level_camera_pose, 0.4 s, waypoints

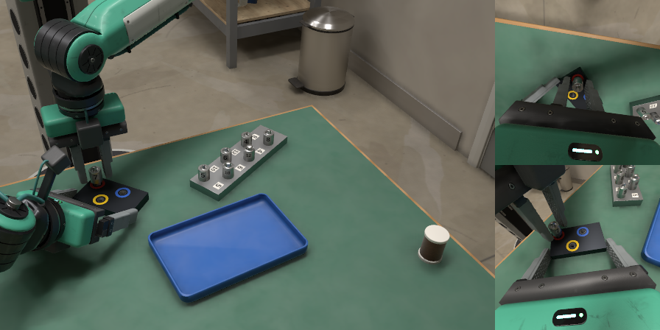R -211 577 617, 34 51 79, 92 0 -39, 100. L -226 553 671, 0 100 0, 91 0 42, 28. Camera 594, 2 62 78, 100 -2 0
R447644404534551579592500461100 L443638418500600500591500542028

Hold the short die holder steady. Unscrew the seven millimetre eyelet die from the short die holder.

R447644404534551579592500460090 L443638418500600500591499541000
